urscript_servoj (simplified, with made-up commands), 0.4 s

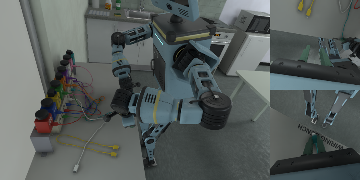R joints 91 -11 -119 85 -81 73 59, 248 63 16, -29 -21 -93, -59 81 0, 15. L joints 123 80 -122 111 -67 87 -154, 316 392 199, -32 -28 -90, 4 -96 29, 34. Torso joints 496. Base. Camera 465 895 798, -21 -76 -62, -98 17 13
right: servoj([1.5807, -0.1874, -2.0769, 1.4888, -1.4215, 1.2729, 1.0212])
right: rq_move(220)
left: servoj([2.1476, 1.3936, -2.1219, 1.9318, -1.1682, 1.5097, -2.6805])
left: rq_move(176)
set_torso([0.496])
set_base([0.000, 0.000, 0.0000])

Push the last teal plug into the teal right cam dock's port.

right: servoj([1.7094, -0.1185, -2.0144, 1.6155, -1.3875, 1.3671, 0.8813])
right: rq_move(255)
left: servoj([2.1477, 1.3928, -2.1217, 1.9316, -1.1677, 1.5095, -2.6800])
set_base([0.000, 0.000, 0.0001])
